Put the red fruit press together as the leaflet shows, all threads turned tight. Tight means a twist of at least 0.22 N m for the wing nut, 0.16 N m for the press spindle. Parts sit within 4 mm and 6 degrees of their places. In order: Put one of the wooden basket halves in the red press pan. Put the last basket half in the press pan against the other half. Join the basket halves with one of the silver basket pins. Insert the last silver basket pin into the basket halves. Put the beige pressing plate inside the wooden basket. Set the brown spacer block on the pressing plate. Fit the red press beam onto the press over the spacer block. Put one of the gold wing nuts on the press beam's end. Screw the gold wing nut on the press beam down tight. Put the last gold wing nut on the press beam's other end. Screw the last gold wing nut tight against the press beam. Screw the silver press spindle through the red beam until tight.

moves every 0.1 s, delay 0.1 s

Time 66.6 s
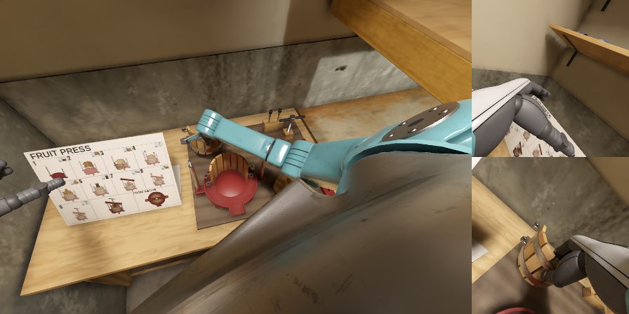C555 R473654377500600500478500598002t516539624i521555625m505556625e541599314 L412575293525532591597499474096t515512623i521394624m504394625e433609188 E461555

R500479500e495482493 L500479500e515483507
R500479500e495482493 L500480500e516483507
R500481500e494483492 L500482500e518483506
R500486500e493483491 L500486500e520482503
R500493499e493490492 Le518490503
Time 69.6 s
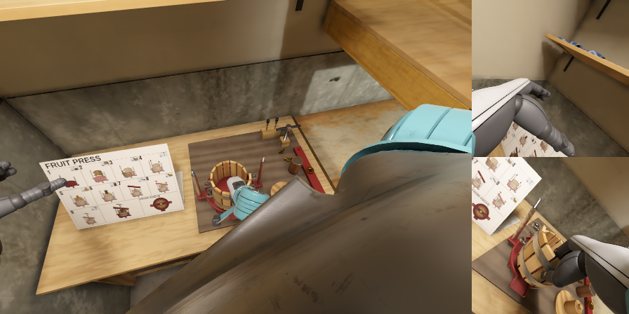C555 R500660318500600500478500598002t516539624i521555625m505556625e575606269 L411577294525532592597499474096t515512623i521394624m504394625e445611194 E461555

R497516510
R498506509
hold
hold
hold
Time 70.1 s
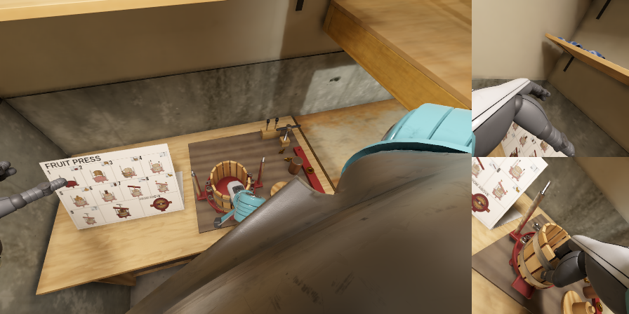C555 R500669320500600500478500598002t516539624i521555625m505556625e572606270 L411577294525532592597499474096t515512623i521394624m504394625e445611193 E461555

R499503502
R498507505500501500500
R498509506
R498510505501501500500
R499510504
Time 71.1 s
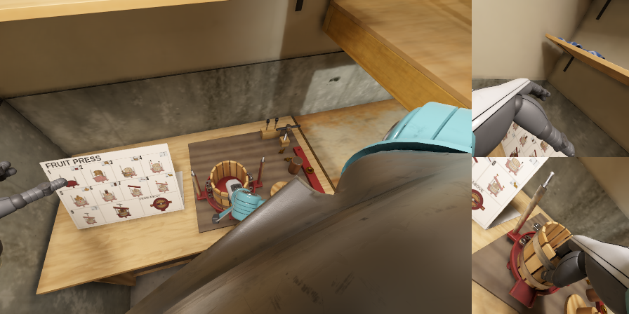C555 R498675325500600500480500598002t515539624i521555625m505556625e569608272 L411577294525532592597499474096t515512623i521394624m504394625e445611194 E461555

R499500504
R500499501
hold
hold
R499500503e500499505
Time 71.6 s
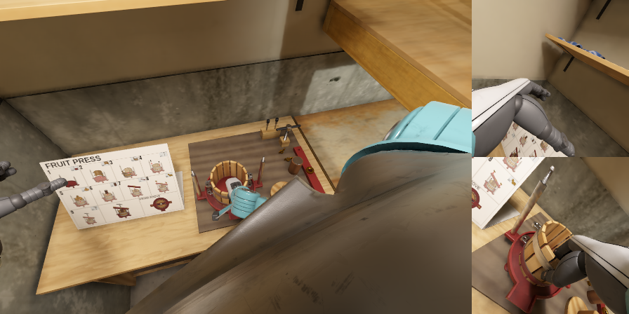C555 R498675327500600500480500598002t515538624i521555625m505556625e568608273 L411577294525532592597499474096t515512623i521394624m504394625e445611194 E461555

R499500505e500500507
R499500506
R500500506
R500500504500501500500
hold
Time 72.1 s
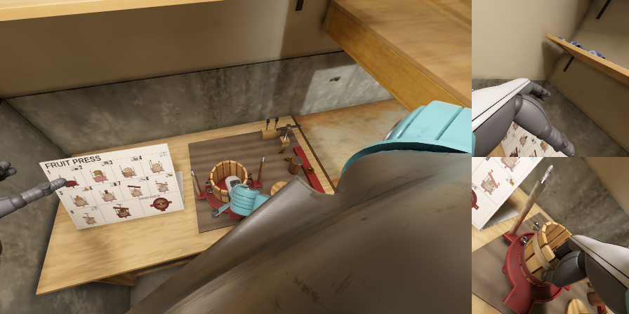C555 R498675329500600500480500598002t515538624i521555625m505556625e568608276 L411577294525532592597499474096t515512623i521394624m504394625e445611194 E461555

hold
hold
R500501498502500501500
R500503497504500501500t503523490i499486494m500492497
R501503497503500501500t501508497i499495498m500497499
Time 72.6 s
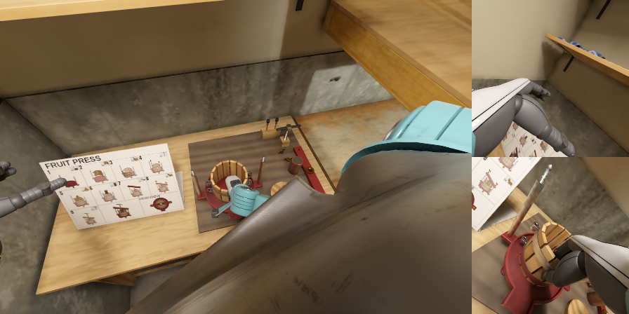C555 R498676329499600503481497598002t515538624i521555625m505556625e567608275 L411577294525532592597499474096t515512623i521394624m504394625e445611193 E461555

Rt500499500i500501500m500501500
Rt500499500m500501500
Rt500499500i500502500m500502500
Rt500499500i500502500m500502500
Rt500494500i500506500m500506500
Rt500492500i500508500m499508500
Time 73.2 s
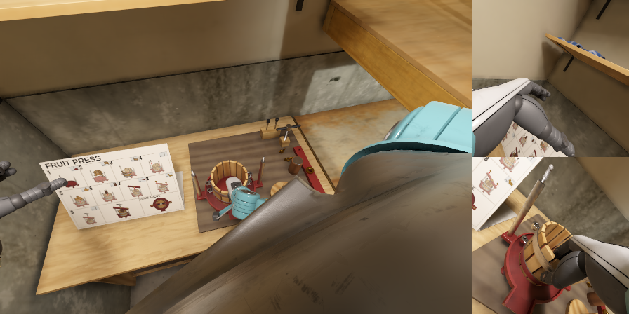C555 R498676329499600504481495598008t515536624i521558625m505559625e568608274 L411577294525532592597499474096t515512623i521394624m504394625e445611194 E461555

Rm499505500
Rt500497500
hold
hold
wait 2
R500498500
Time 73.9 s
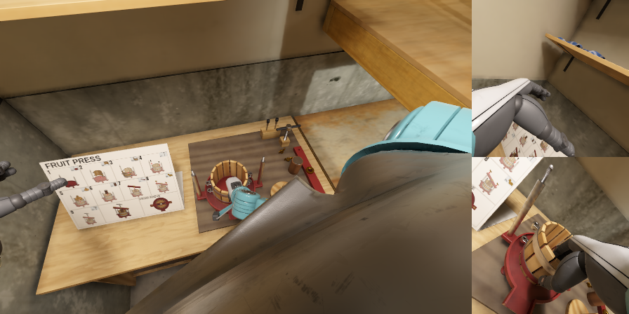C555 R498676329499600504481496598022t515528624i521566625m504565625e568608274 L411577294525532592597499474096t515512623i521394624m504394625e445611194 E461555

R500491500
R500482500
R500473500
R500466501t500498500i500502500m500503500
R503459506t500495500i500504500m500505500
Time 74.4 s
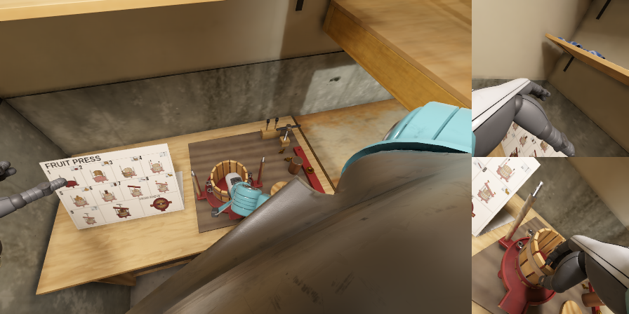C555 R498667329499600504481495598022t515528624i521566625m504565625e569608273 L411577294525532592597499474096t515512623i521394624m504394625e445611194 E461555

R506456513e509495514
R510458524t500497500e510494522
R514462534501500500500e510493527
R518467541503502501500
R520471543506504503500
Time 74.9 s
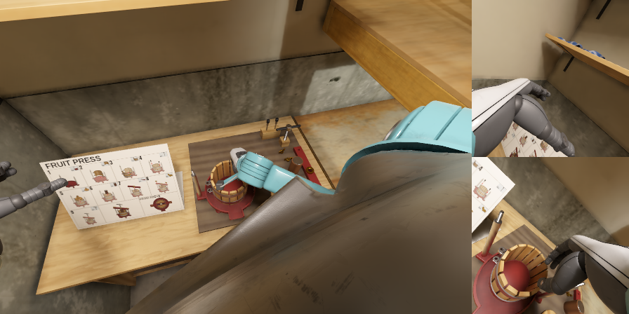C555 R503645341498600506481494598031t515524624i522569625m504570625e574605282 L411577294525532591597499474096t515512623i521394624m504394625e445611193 E461555

R521475544512505506500
R521479544518506508500
R522482544523508509500
R522483545525509509500e504500488
R521485546522509507500e497503494
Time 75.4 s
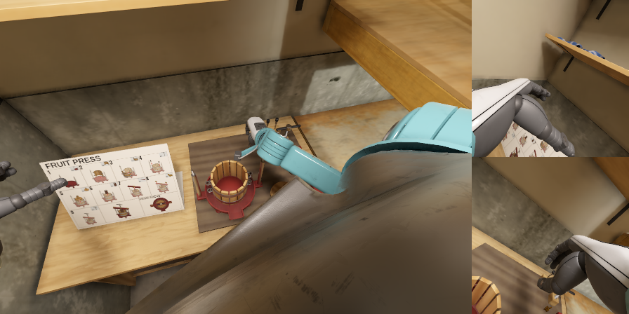C555 R514633366488593535495464593031t515524624i522569625m504570625e581601285 L411577294525532592597499474096t515512623i521394624m504394625e445611193 E461555

R521488547517509505500e491504502
R521490549508509502500e490501519
R521490551498509500500e492495536
R521491553487509498500e492487552
R521493555478509498500e489478562
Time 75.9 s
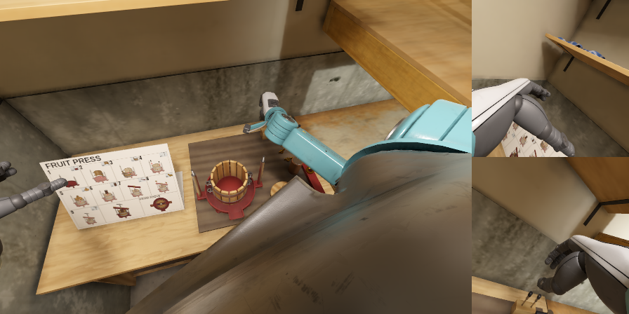C555 R526626393491586550512451586031t515524624i522569625m504570625e578601292 L411577294525532592597499474096t515512623i521394624m504394625e445611194 E461555

R521495555473509497500e482471566
R521498554473508497500
R519502548477506499500
R517505543483505500500
R513510532489504499500
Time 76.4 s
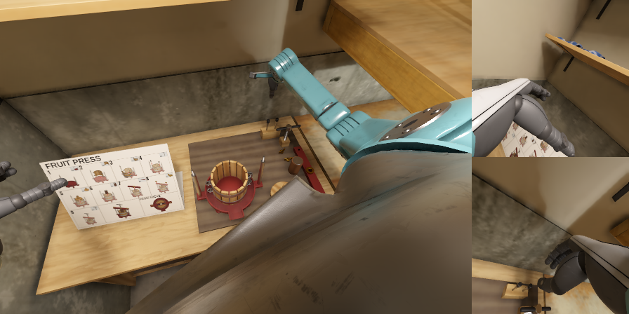C555 R537626419499600508524492597031t515524624i522569625m504570625e567587324 L411577294524532592597499474096t515512623i521394624m504394625e445611193 E461555

R507514519494503499500
R503513509498502500500
R500507503500501500500
hold
R500500500
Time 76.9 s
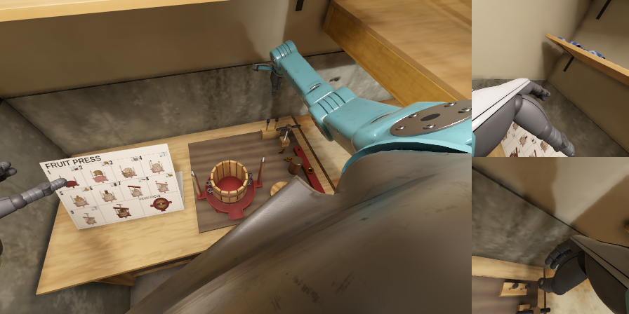C555 R540631427499600499528501596031t515524624i522569625m504570625e556578334 L411577294525532592597499474096t515512623i521394624m504394625e445611193 E461555

hold
R500502500 L500502500e496502498
R500507500e498508500 L500507500e486505493
R500514500e497516499 L500513500e478510490
R499520500e497522499 L499520500e482516491
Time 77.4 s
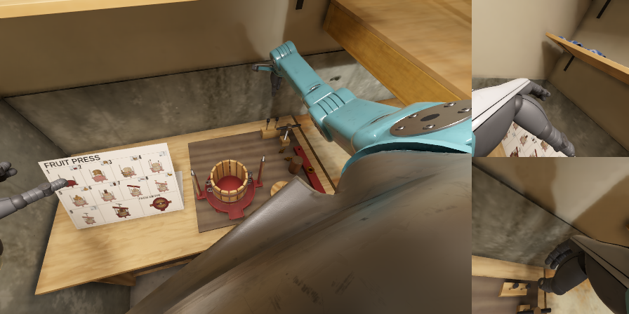C555 R540631427499600500528500596031t515524624i522569625m504570625e555578333 L411577294525532591597499474096t515512623i521394624m504394625e442610192 E461555

R499525500e496525499 L500525500e493520494
R500526500e496524499 L500526501e500521496
R500524500e497522500 L500523500e501520499
R501521500e499522500 L500521500e501520500
R500520500e499522500 L500520500e500521501
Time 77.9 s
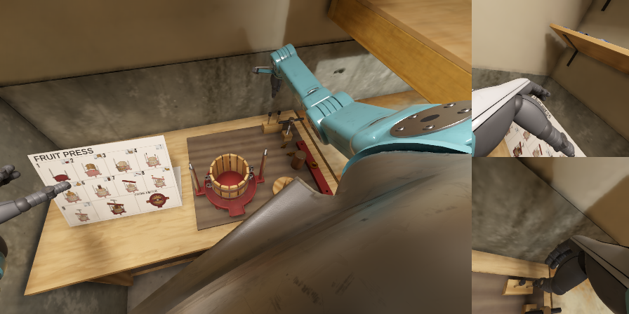C555 R541633426500600500528500596031t515524624i522569625m504570625e554579332 L411579293525532591597499474096t515512623i521394624m504394625e439609188 E461555

R500520500e499523500 L500520500e500521501
R500520500e499523500 L500520500e499521501
R500521500e499523500 L500521500e500521501
R500521500e499523500 L500521500e500521501
R500521500e499523500 L500520500e500521501
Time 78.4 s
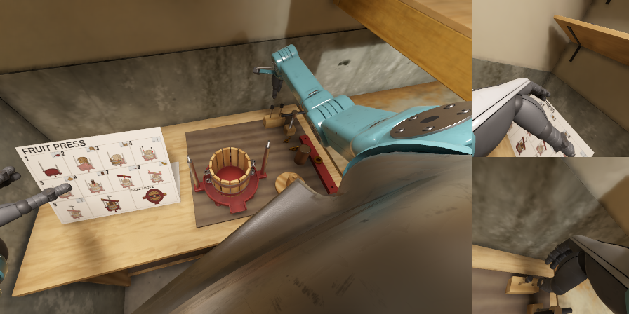C555 R541633425500600500528500596031t515524624i522569625m504570625e555580331 L412579293525532591597499474096t515512623i521394624m504394625e440609187 E461555

R500520500e498523500 L500520500e499521501
R500517500e499524500 L500517500e498521502
R500512500e500522500 L500512500e496520505
R500506500e499513500 L500506500e497512504
hold
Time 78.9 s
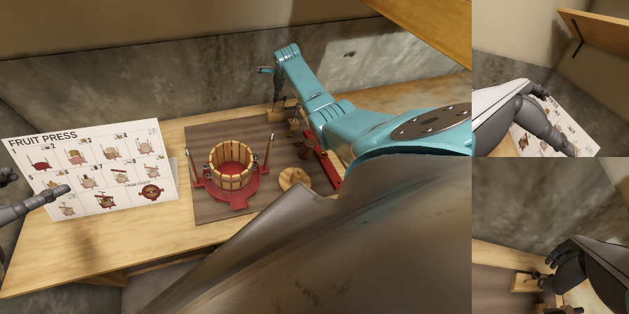C555 R543631424500600500528500596031t515524624i522569625m504570625e555582330 L413577291525532592597499474096t515512623i521394624m504394625e440609187 E461555

R500499500 L500500500
hold
hold
R499507501
R499513501500500499500
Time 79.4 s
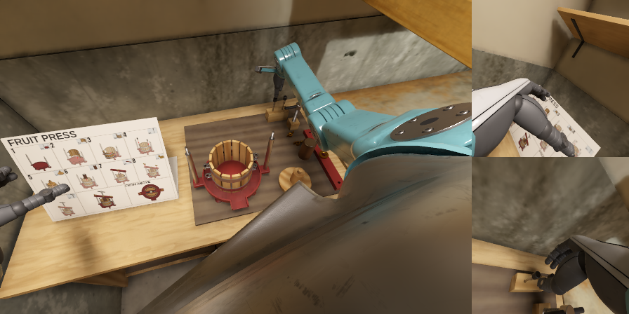C555 R543631424500600500528500596031t515524624i522569625m504570625e555583330 L413577291525532592597499474096t515512623i521394624m504394625e440610187 E461555

R500517500
R500518500t500503500i500497500m500497500
R500516500t500506500i500495500m500495500
R500512500m500495500
R500506500t500505500i500495500m500495500
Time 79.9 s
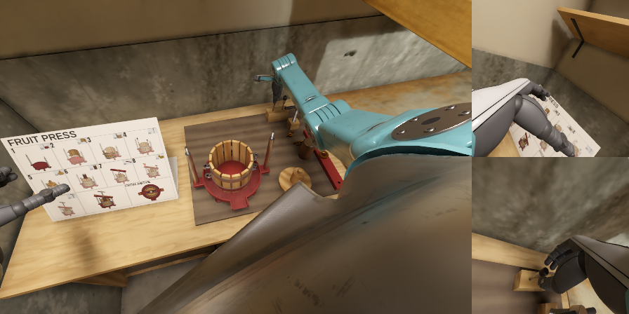C555 R542639424500600500528500596024t515528624i522566625m504567625e553583330 L413577291525532592597499474096t515512623i521394624m504394625e440610187 E461555

R500502500t500504500i500495500m500495500
Rt500504500i500495500m500495500
Rt500504500i500495500m500495500
Rt500504500i500495500m500495500
Rt500499500i499500500m500495500
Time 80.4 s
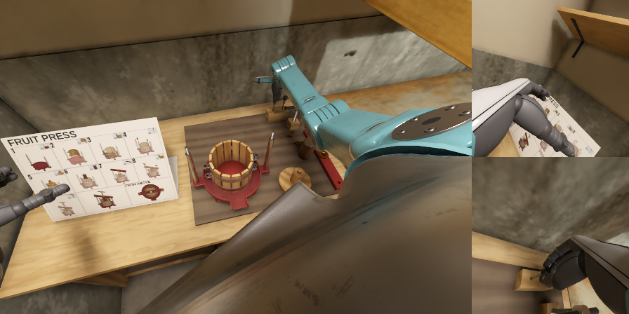C555 R542640424500600500528500596012t515533625i522560626m504559626e552583330 L413577291525532592597499474096t515512623i521394624m504394625e440610187 E461555

Rt500499500m500495500
Rm500494500
Rt501503499i500497499m500499499
Rt501509498i500494499m500500499
Rt501512497i500492498m500499498
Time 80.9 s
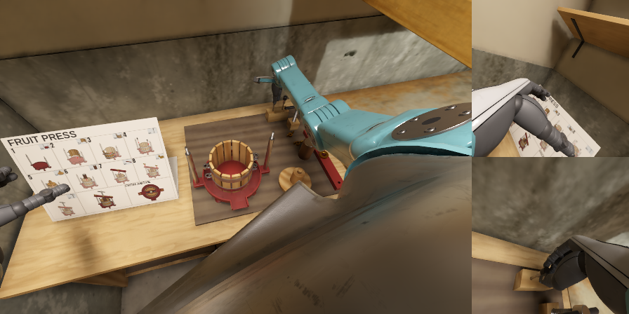C555 R542640424500600500528500596010t515532625i521560626m504553625e552583330 L413577291525532592597499474096t515512623i521394624m504394625e440610187 E461555

Rt501509498i500493498m500499499
R500499500
R500492500t501509497i499492497
R500484500t502511497i499491497m500499500
R500475500
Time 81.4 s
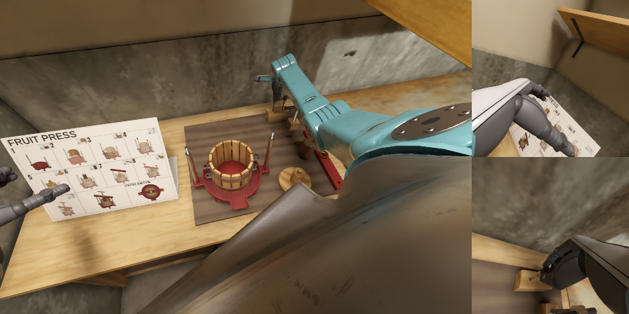C555 R542638424500600500528500596007t515534624i521559626m504553624e553583330 L413577291525532592597499474096t515512623i521394624m504394625e440610187 E461555

R499469499
R497466498500499500500
R493468495500498500500
R480475486500494500500
R466484476500489501500
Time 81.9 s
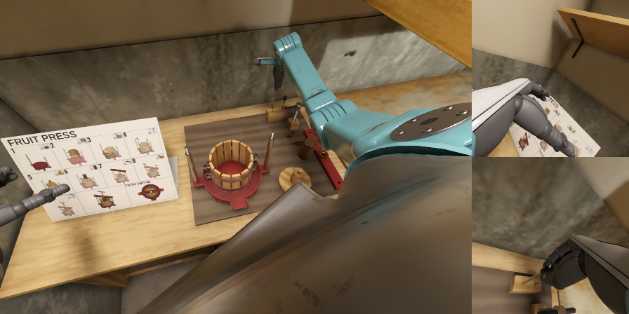C555 R540622422501600501526499597007t515535624i521560626m504553625e556583330 L413577291525532592597499474096t515512623i521394624m504394625e440610187 E461555

R459491471500486501500i499490496m500498499
R458493470500485500500t502512496i499489496
R457495469500484500500t502514495i499488495
R458496469500483501500t503515495i499487496m500498499
R459496468500482501500i499487495
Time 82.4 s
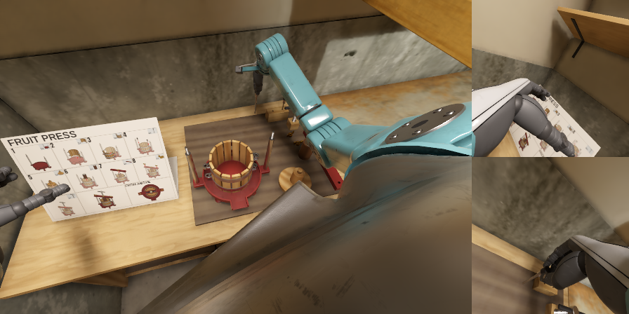C555 R518617407500600501499499600006t514535624i521559626m504553624e556590323 L413577291525532592597499474096t515512623i521394624m504394625e440610187 E461555

R461494467500482500500
R463492464500481501500
R465491462501480501500
R468489461501480500500
R470488460500480500500
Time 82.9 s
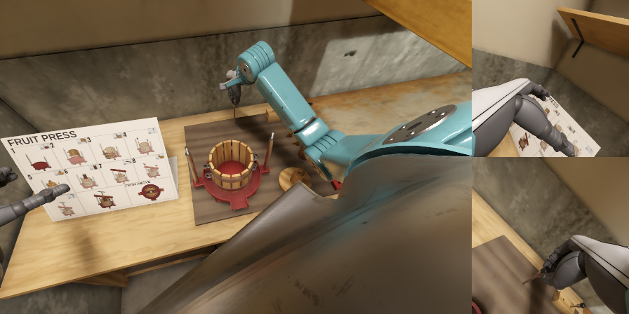C555 R498613388499600503464497593006t515535624i521559626m504552624e555595318 L413577291525532592597499474096t515512623i521394624m504394625e440610187 E461555

R472487459500481501500
R474486457501481500500
R477485456501482500500
R478484455500482500500
R479485455500483500500
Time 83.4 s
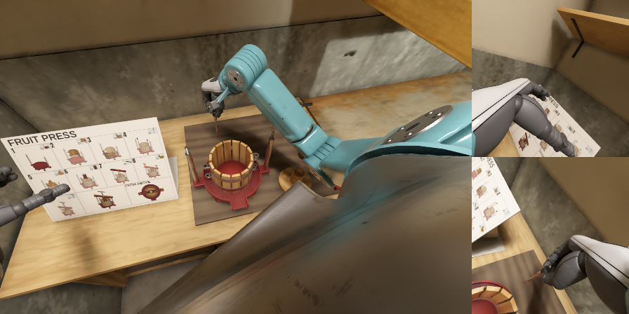C555 R484605364497600504434495575006t515535624i521559626m504552624e554597315 L413577291525532592597499474096t515512623i521394624m504394625e440610187 E461555

R479487455500485500500
R480491456500487500500
R482497459500488500500t503512496i499488496m500499500
R487504471500491500500t503513495i499487495m500499499
R493510484500495500500t502512496i500488496
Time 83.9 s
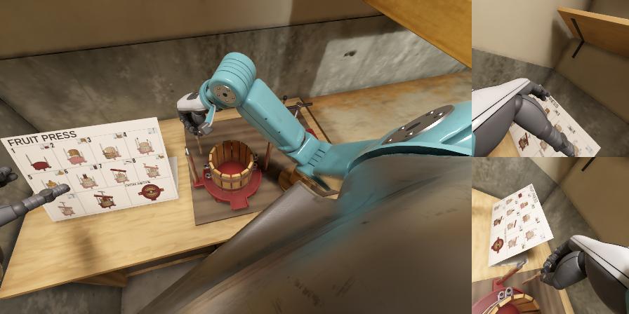C555 R473601341497600505417495556006t515535624i521560626m504552624e550599313 L413577291525532592597499474096t515512623i521394624m504394625e440610187 E461555

R497508494t502510497i500489496
Rm500500501
hold
hold
hold
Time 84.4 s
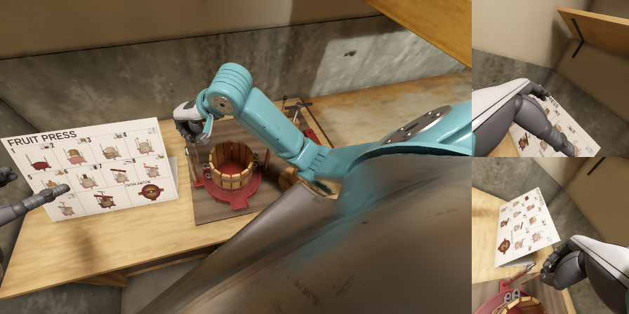C555 R472603339497600505416495554007t515534624i522559626m504553625e550600311 L413577291525532592597499474096t515512623i521394624m504394625e440610187 E461555

hold
R502500500
R505501499499500500500
R506501499
R506501498499499500500
R505501498
R505501499499500500500
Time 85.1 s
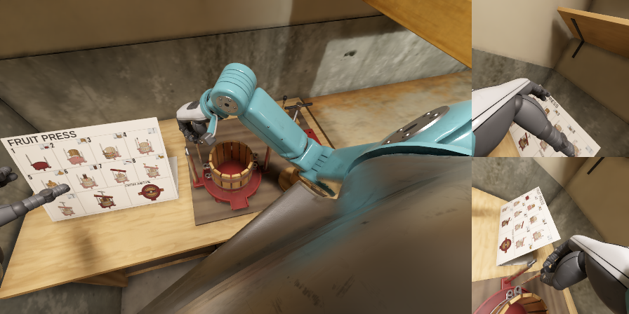C555 R474604338496600503415495553007t515534624i522559626m504553625e552600311 L413577291525532592597499474096t515512623i521394624m504394625e440610187 E461555

R506501499
R504503499499500500500
R502504499
R501505499
R501506500
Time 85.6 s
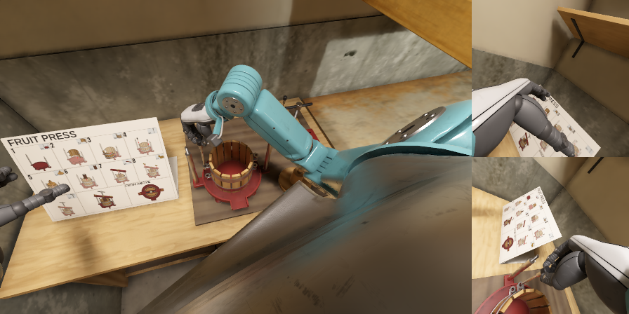C555 R476605338496600502415496553007t515534624i522559626m504553625e555601309 L413577291525532592597499474096t515512623i521394624m504394625e440610187 E461555

R501506502
R501505502
R500505501
R500506500t503510497m500499498
R500505499
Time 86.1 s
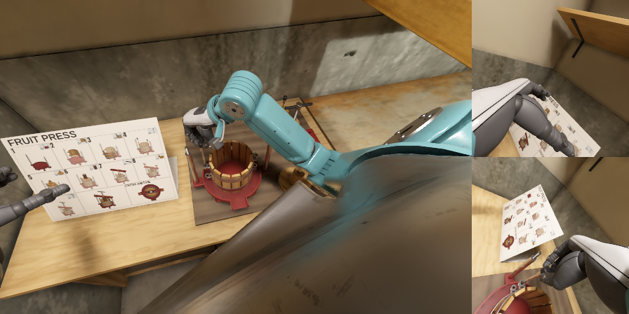C555 R477608338496600502415496553007t515534624i522559626m504553625e556601308 L413577291525532592597499474096t515512623i521394624m504394625e440610187 E461555

R500503499
hold
Rm500500501
hold
R500501500
R500504500
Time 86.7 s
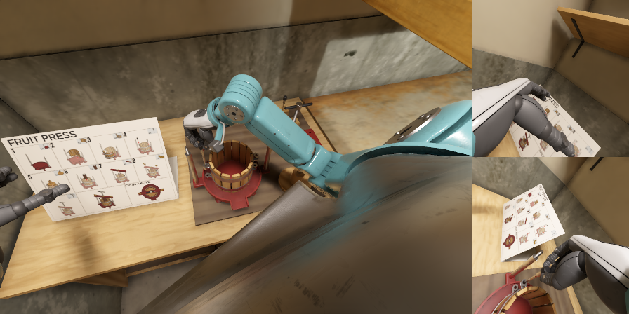C555 R477609338496600502415496553007t515534624i522559626m504552624e557601307 L413577291525532592597499474096t515512623i521394624m504394625e440610187 E461555

R500509500
R500514500
R500519500
R500520500
R500519500
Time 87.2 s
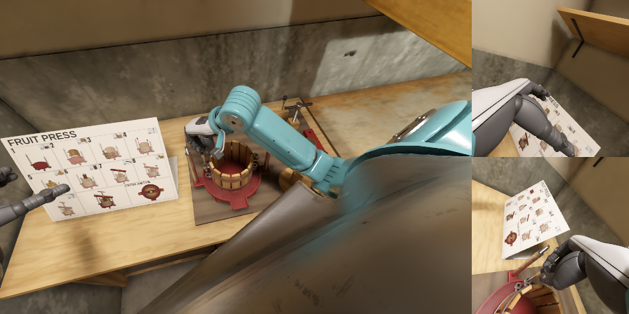C555 R477616338496600502415496553007t515534624i522559626m504552624e559602305 L413577291525532592597499474096t515512623i521394624m504394625e440610187 E461555

R500516500
R500513500
R500512500
R500511500
R500509500
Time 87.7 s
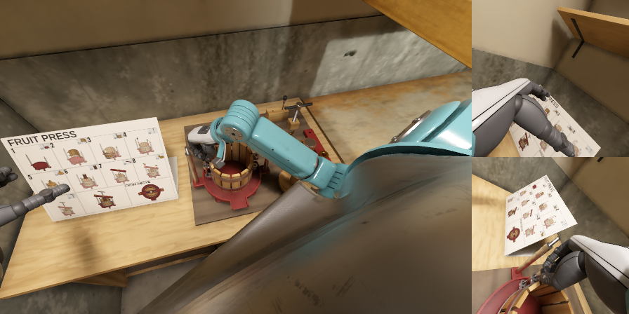C555 R477624338496600502415496553007t515534624i522559626m504552624e562604301 L413577291525532592597499474096t515512623i521394624m504394625e440610187 E461555

R500507500
R500504500
hold
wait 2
Rt501505499i499495498
Rt500501500i500499500
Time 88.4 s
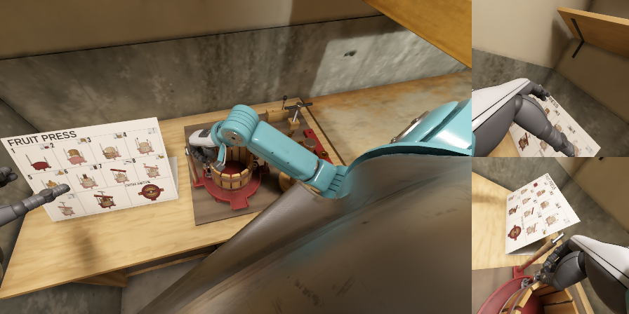C555 R477627338496600502415496553007t515534624i522559626m504552624e562604300 L413577291525532592597499474096t515512623i521394624m504394625e440610187 E461555

Rt500499500i500501500m500501500
Rt500499500i500502500m500502500
Rt500498500i500502500m500503500
Rt500497500i500502500m500504500
Rt500494500i500506500m500511501
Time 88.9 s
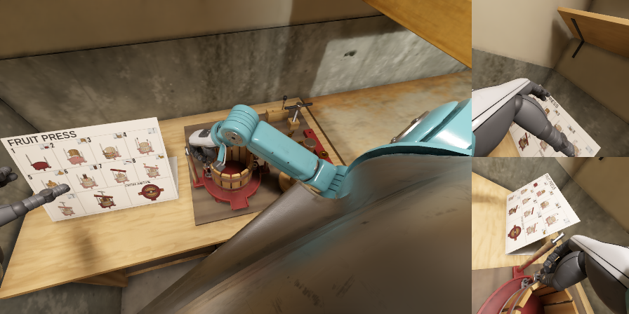C555 R477627338496600502415496553011t515532624i521562626m504554624e562604300 L413577291525532592597499474096t515512623i521394624m504394625e440610187 E461555

Rt500496500i500504500m500511501
hold
hold
hold
hold
hold
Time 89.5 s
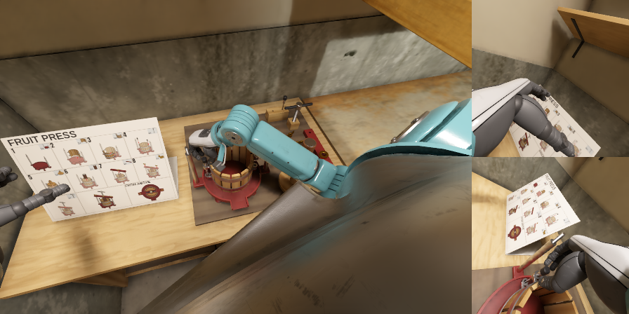C555 R477627338496600502415496553024t515527624i522566626m504566625e562604300 L413577291525532592597499474096t515512623i521394624m504394625e440610187 E461555

hold
R500496500
R500488500
R503478505501503501500t500496500i500504500m500504500
R508470515503508503500
R515473527506513506500
R521484538510516510500
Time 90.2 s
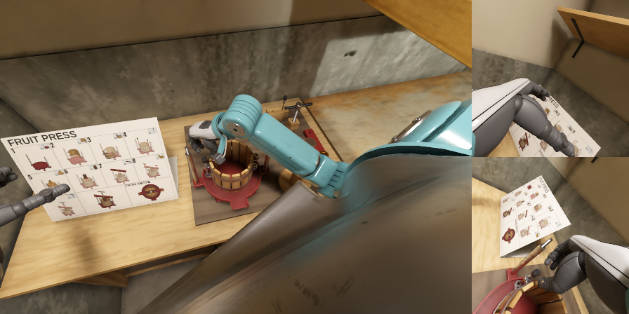C555 R478618341494600504418493558029t515525624i522569626m504569625e562603302 L413577291525532592597499474096t515512623i521394624m504394625e440610187 E461555

R524496543514518512500
R524503543516519513500
R524508542516520513500
R525510543515521513500
R527511543511522511500
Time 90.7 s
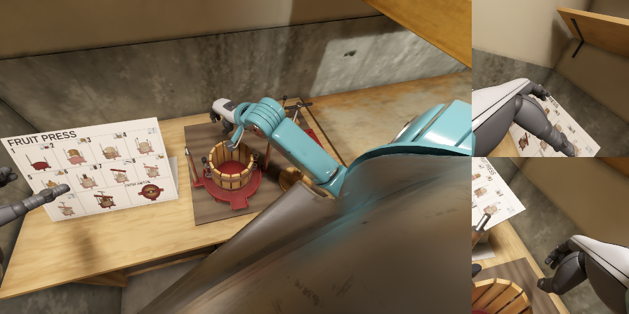C555 R490615364479592532446462575032t514523624i522570626m504570625e569605292 L413577291525532592597499474096t515512623i521394624m504394625e440610187 E461555

R528511543505522508500
R529509543498522505500
R530507543490522502500
R531506542483522499500
R532504540479521497500
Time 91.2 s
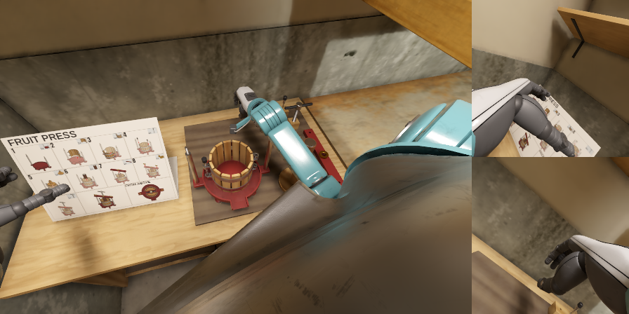C555 R505620387484589543484455588032t514523624i522570626m504570625e558608289 L413577291525532592597499474096t515512623i521394624m504394625e440610187 E461555

R534502538478519497500
R537502537478518497500
R540502536481518497500
R542501534485516498500
R544502532491512498500
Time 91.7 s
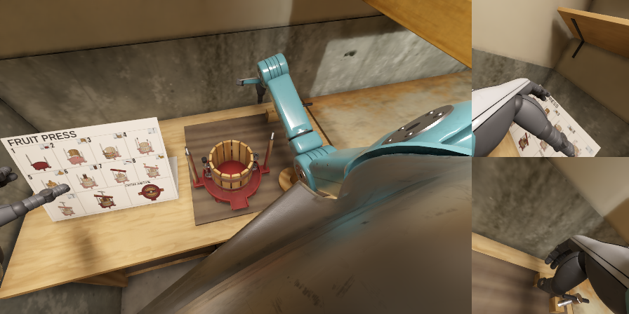C555 R525622407498600508517492598032t514523624i522570626m504570625e548598314 L413577291524532592597499474096t515512623i521394624m504394625e440610187 E461555

R544504531496506499500
R543508530
R540512528
R531515522
R519517513
